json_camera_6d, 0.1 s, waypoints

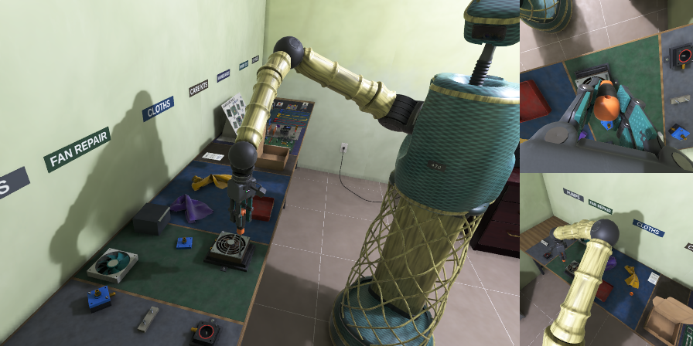R -65 149 1010, -6 88 48, -71 30 -64, 30. Base. Camera 858, 6 -87 -48
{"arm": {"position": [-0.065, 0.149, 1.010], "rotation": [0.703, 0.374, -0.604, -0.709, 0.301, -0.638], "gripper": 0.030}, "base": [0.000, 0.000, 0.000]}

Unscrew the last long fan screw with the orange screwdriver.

{"arm": {"position": [-0.065, 0.149, 1.010], "rotation": [0.313, 0.470, -0.825, -0.948, 0.100, -0.303], "gripper": 0.000}, "base": [0.000, 0.000, 0.001]}
